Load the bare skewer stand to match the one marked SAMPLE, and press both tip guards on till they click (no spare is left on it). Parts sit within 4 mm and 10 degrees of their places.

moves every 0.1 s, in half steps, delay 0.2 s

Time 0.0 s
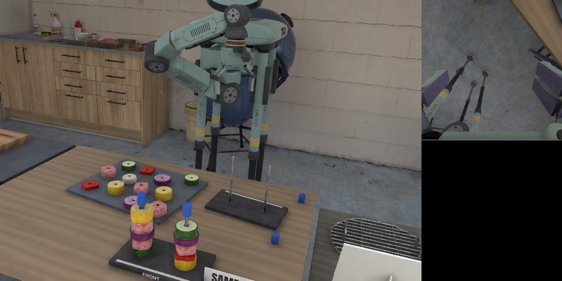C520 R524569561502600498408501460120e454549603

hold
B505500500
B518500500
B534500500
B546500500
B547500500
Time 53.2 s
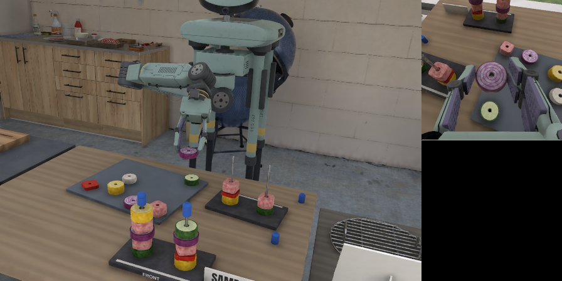C520 R494590490490563423401500513051e432566596

R596474458498492500500
R581490463500494500500
R560502474500496500500
R531506487
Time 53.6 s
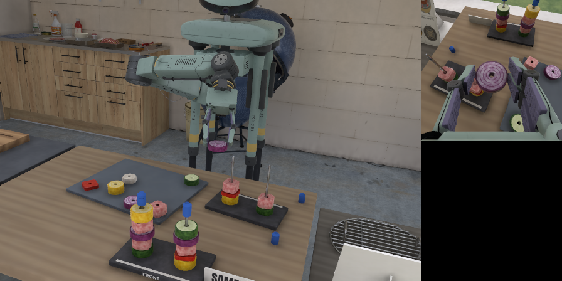C520 R513581481494563423400499507051e444558580

R512502495
hold
hold
R498508500
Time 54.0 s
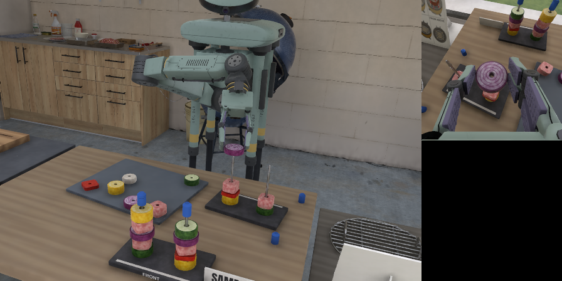C520 R521582477495563423400499506051e449557573

R498514500
R498520500
R500522502
R500528502
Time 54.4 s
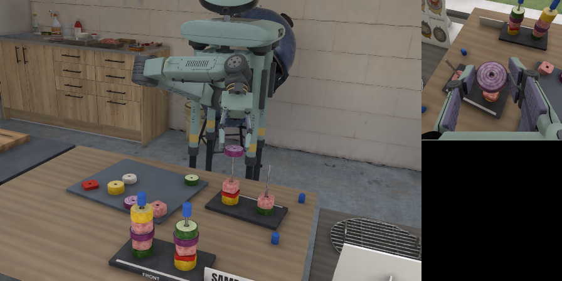C520 R521583477495563422400500506051e449558573

R500532500
R500540498
R500548500
R500554502
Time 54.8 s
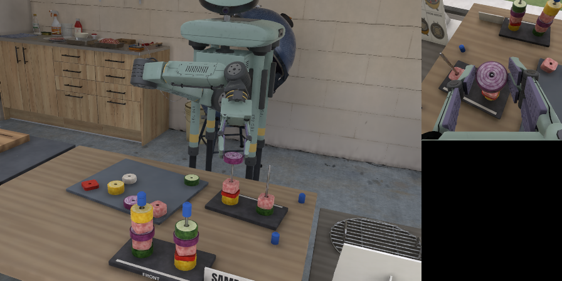C520 R521589477495563422400499506051e448561573

R498550500
R500538500
R500526500
R500516500
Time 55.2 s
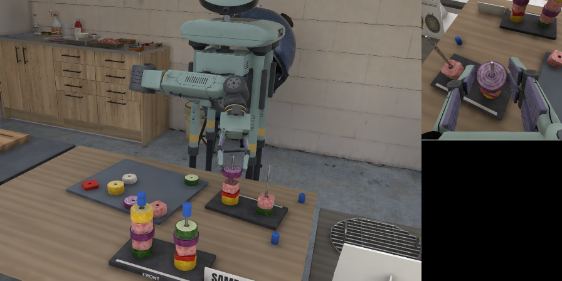C520 R521600477495563422400500506051e447566572

R500508500
hold
hold
hold
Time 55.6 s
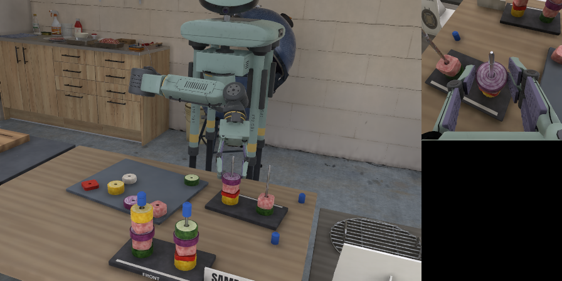C520 R521603477495563422400500506051e446567572

R500500500500500500515
hold
hold
hold
hold
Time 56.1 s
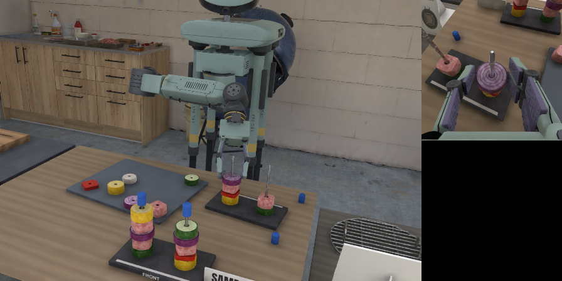C520 R521603477495563422400500506055e447567572

hold
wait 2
R498492520500500500496
R493486543
R473486563498500500500
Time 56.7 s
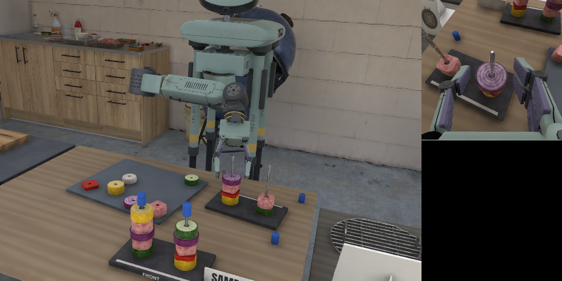C520 R521603477495563423400500506066e446567572

R452496574
R433510573498500498500e439510591
R425518566496498498500
R420526559
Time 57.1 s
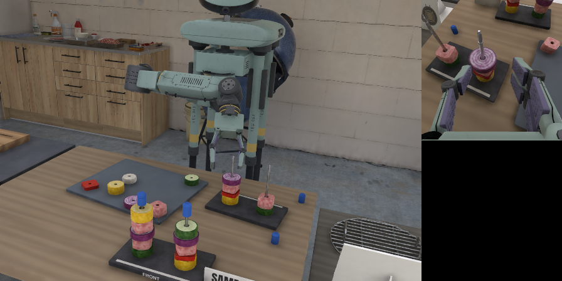C520 R514601491495562422400500506062e437567586

R423530550498500500500
R436528541
R453520529498500500500
R474512517
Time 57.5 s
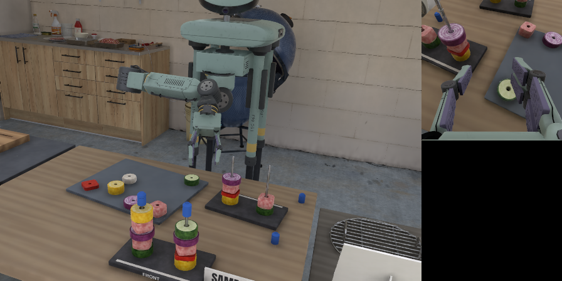C520 R500606502496560420400500505062e428573603

hold
hold
hold
R499512494
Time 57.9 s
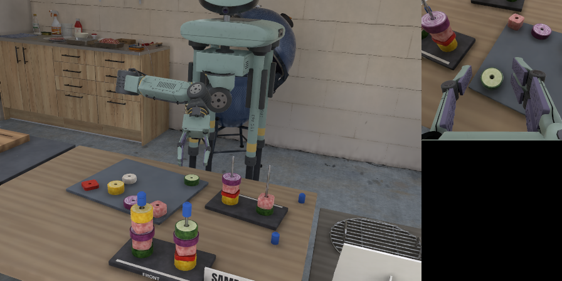C520 R494609507496559420400500505062e425577612

R499526490502500502500e501502490
R499534488
R499534490
R499530492
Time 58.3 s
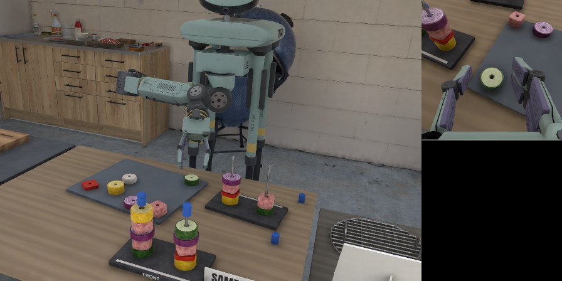C520 R494611505496560420400500505062e425577611

R499522494
R500514496
R500508496
R500506498
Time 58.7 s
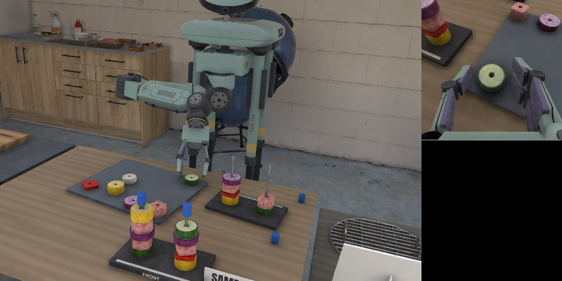C520 R494618504496560420400499505062e425581609

hold
hold
hold
R500500500500500500478
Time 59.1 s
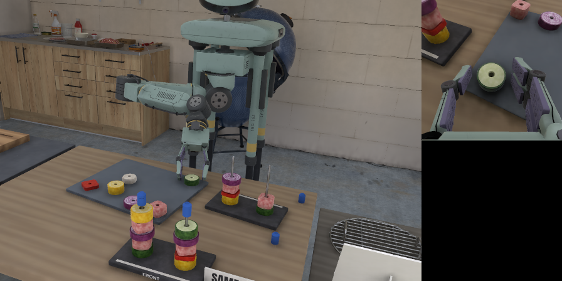C520 R493619503496560420400499505062e425582609

hold
hold
hold
hold
hold
